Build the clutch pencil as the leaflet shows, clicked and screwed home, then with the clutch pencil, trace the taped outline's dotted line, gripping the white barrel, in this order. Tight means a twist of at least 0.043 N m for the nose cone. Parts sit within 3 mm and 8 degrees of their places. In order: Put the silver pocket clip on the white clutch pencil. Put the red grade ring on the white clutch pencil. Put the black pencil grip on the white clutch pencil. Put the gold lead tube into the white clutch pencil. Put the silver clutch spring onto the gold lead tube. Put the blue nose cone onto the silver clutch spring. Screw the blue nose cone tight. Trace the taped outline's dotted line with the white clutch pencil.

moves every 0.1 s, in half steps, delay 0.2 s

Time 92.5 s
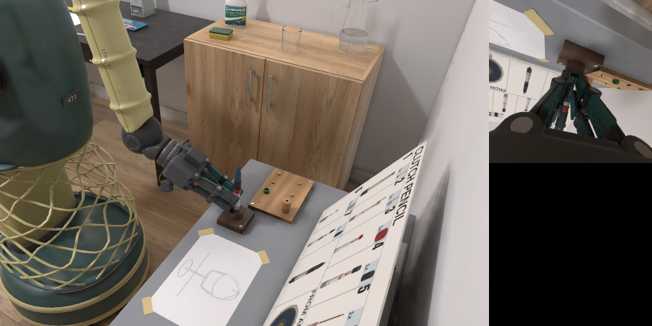C538 R499644403582550471533500594012e414501438

R501472502
R500470500
R500472500
R500478500507502497500
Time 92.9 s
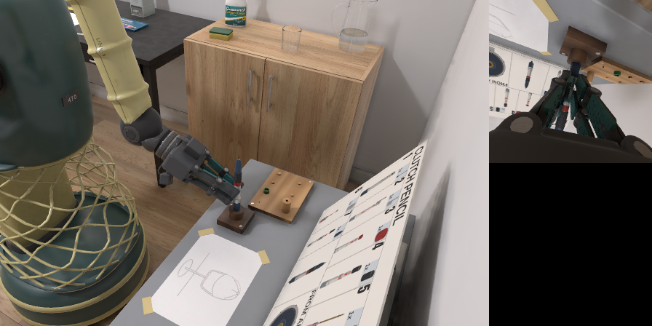C538 R499639403582550471533501594012e410498440

R500488500537522486500
R499496498572542475500
R499500498589552468500e460510345
R499500498590554467500
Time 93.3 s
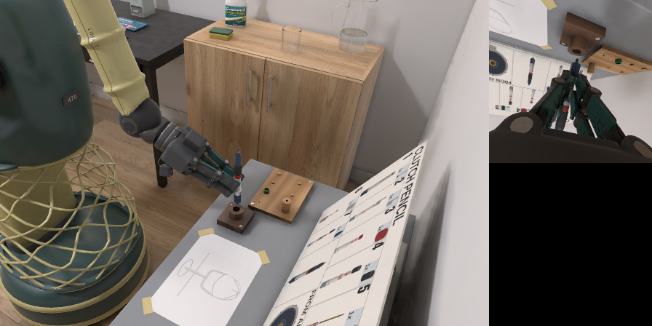C538 R499634404582550471539488591012e405495434

R501500502589554468500
R500500500589552468500
R499500498590552467500
R499500498590552467500
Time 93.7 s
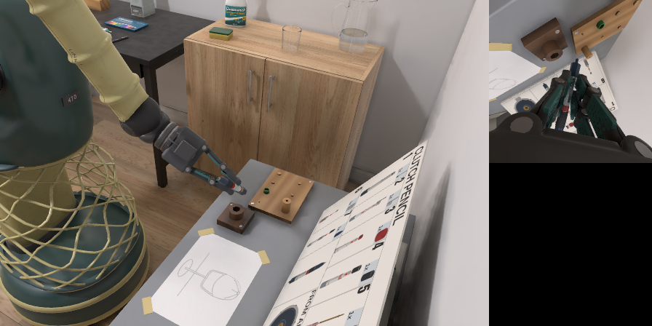C538 R499634404581550471558425531012e395503392

R500500500590552467500
R501502502588554466500
R500500500588554466500
R502500499582550468500e476602406
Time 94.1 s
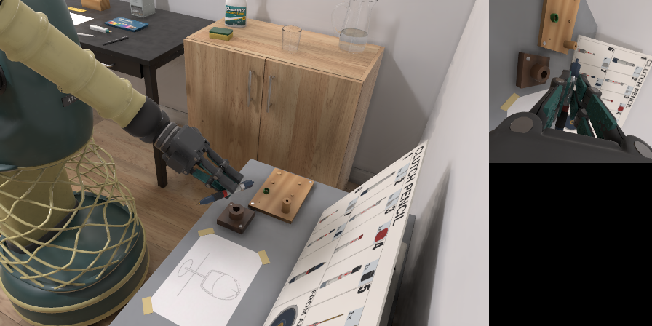C538 R499634403581551472539416463012e388517367

R504496489553534477500
R510494478521520484500
R516488462508518483500
R518484446506522480500
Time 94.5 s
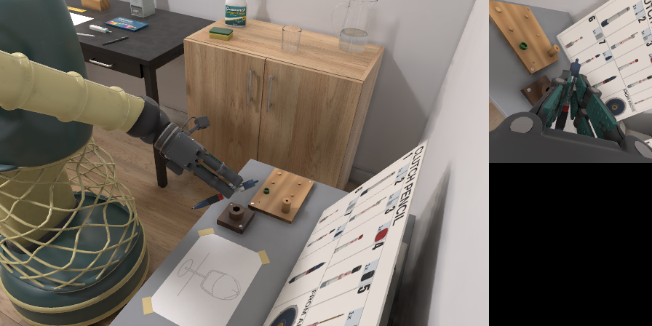C538 R499634402581550471502447415012e384536348

R518482436507526477500
R518482436507526477500
R518482436507526475500
R516482436506528473500
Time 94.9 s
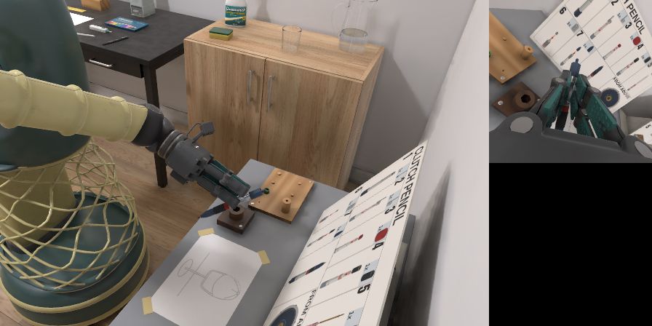C538 R503631391582541460481454413012e382543343

R511484436506528473500
R510482439506526473500
R508482440505526472500
R508486440502526471500
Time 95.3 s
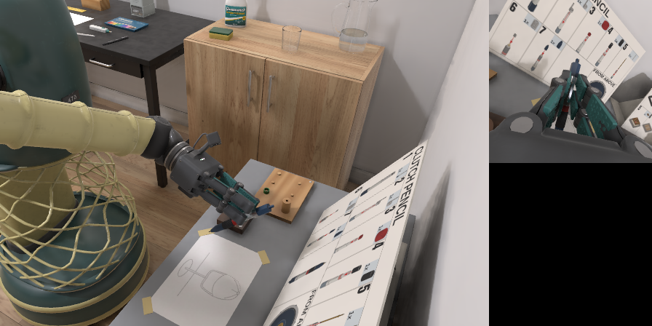C538 R506628377579529446456465417012e383550339

R507488440501524471500
R506488443501524471500
R505492446501524471500
R505502447501524471500
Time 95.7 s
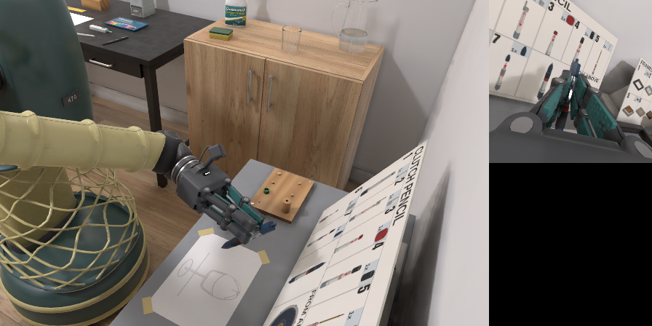C538 R509624362571513431433481428012e385558337

R504524455497520473500
R502546464497516477500
R502550480498510486500
R500542491
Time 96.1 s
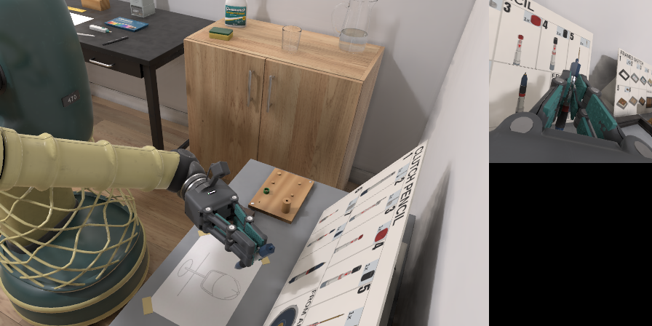C538 R510625352561501421421495439012e389564336

R498522501
hold
hold
R500500500
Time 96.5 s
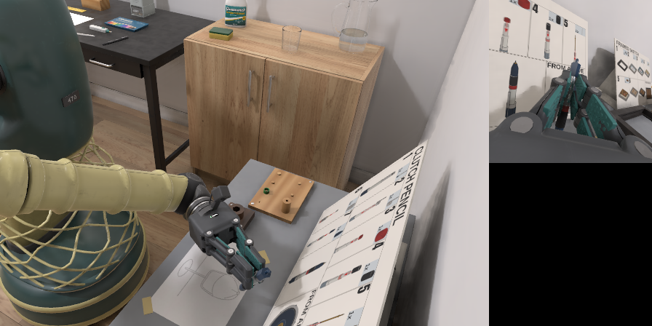C538 R510634349557496418418500443012e394571336

hold
R501506502
R501512502e511502506
R501514502
R501512502
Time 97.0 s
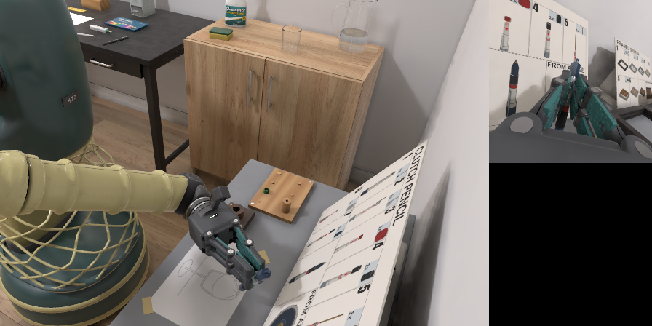C538 R510635349557497418418500443012e394571336

R499510503
R501506502
R501502502
hold
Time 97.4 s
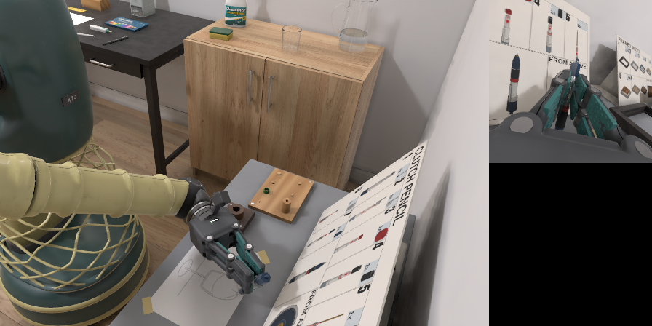C538 R510638349557497418418500443012e396572337

hold
R502502504
R504502509
R503502512
R504502514
R501502513
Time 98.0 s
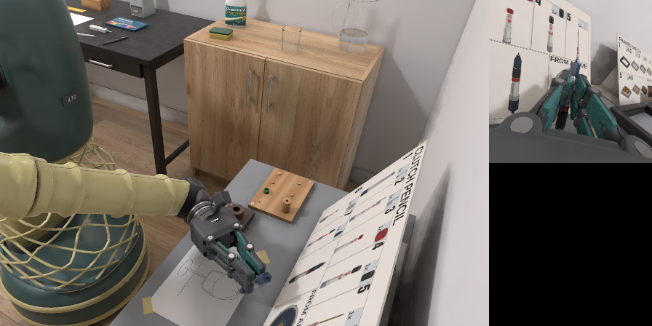C538 R510638350557497418418500442012e396572337

R499502513
R496502515
R496502515
R495502513
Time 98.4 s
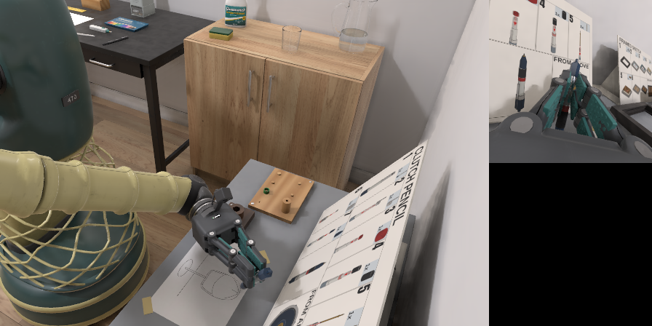C538 R510638353557496418418500443012e398572338

R492502512
R490502513
R490502511
R491502510
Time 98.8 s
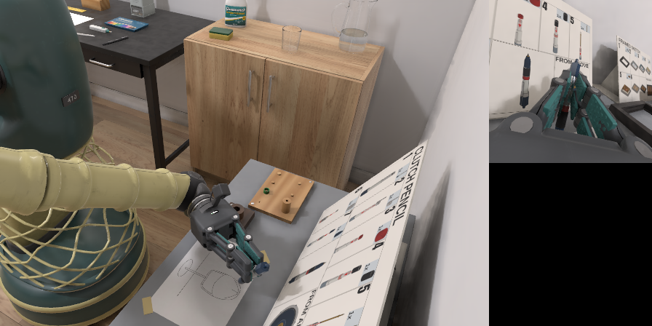C538 R509638355557497418418500443012e399572338

R491502508
R489502509
R488502507
R488502507
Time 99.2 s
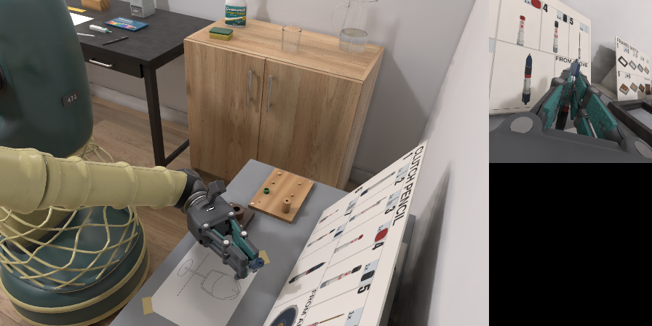C538 R507638357557497418418500442012e398572338

R488502507
R488502507
R491502504
R495502502
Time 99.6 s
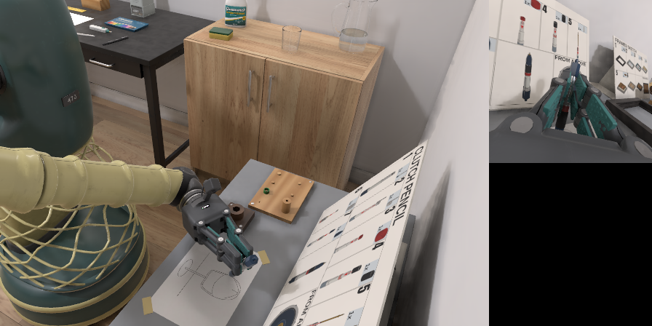C538 R505638358557497418418500442012e398572338

hold
hold
R500490500501500502500
R502476499502500505500
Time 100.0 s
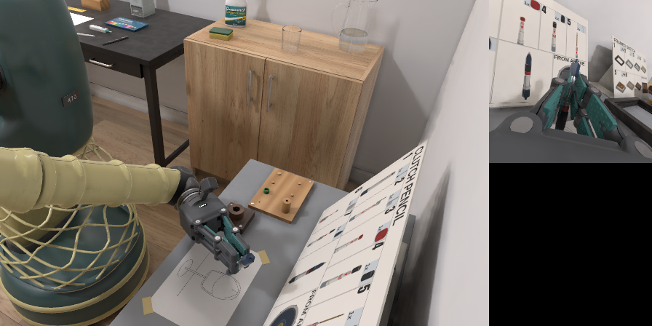C538 R504638359557496418418500443012e397572338

R506456504507496512500
R511450515512492517500
R514460531510486522500
R515482544505480526500
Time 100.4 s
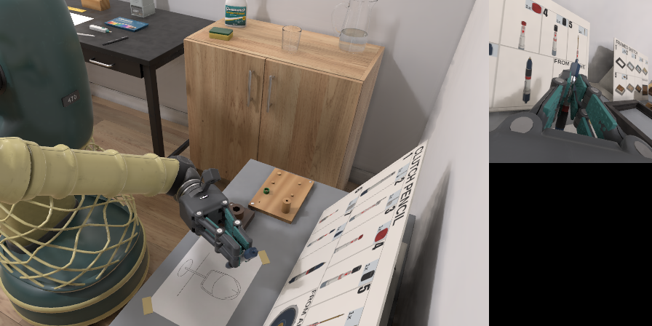C538 R505632359559503419419497441012e394569337

R514498551501478528500
R509506555499476527500
R505512557498474525500
R501512556497474523500
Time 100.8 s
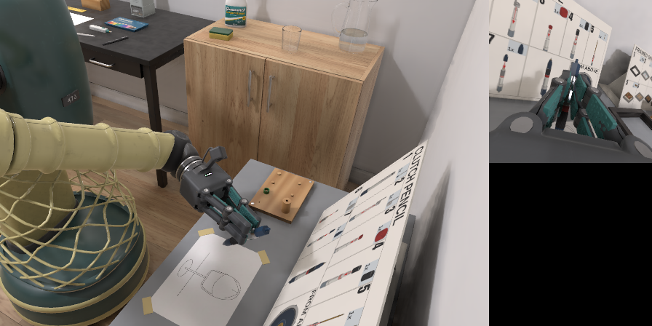C538 R507629369568518428430484430012e391561338

R495512554495474524500e494470511
R494512555493474525500
R493510553494474522500
R489508551494474522500
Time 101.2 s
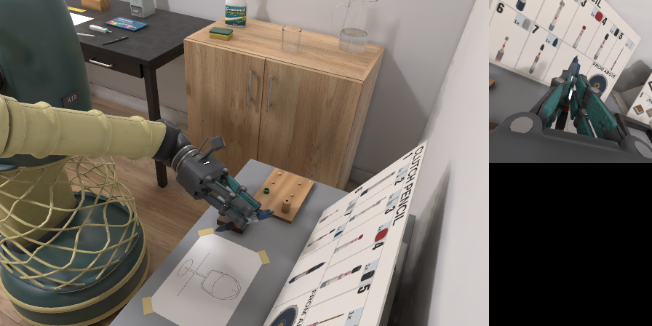C538 R507632381576528442449470419012e390555340

R487508545493474523500
R485506546492472521500
R484504544491472519500
R484504542491472519500
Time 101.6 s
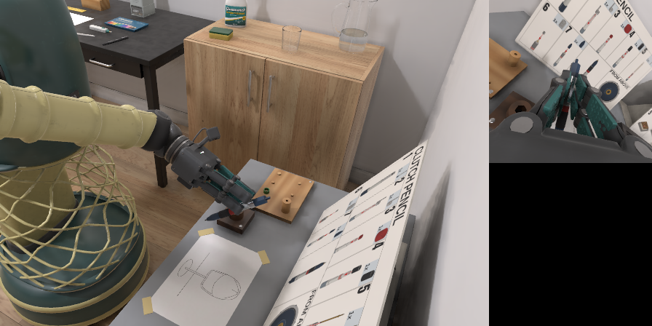C538 R504634392581538455471459413012e388549342

R482504538491474519500
R482502534490476517500
R486500523493480514500
R493498514490484511500
